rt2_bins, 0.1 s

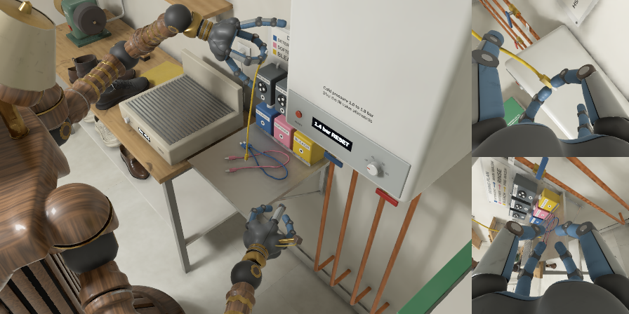R 614 -208 1026, 73 63 -25, -39 9 -92, 35, tips 0 -28 179, 27 0 178, 0 27 178, -27 0 178. L 738 70 1407, 72 -58 -38, 63 78 0, 7, tips 0 14 163, 117 0 176, -3 -13 162, -116 0 177. Base. Camera 144 -917 2115, 31 64 -70, 88 -47 -4

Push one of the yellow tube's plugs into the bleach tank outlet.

0 128 128 128 128 128 128 208 128 128 128 128 128 128 128 128 128 128 128 128 128 128 128 128 128 128 255 128 128 128 128 128 128 128 128 128 128 128 128 128 128 128
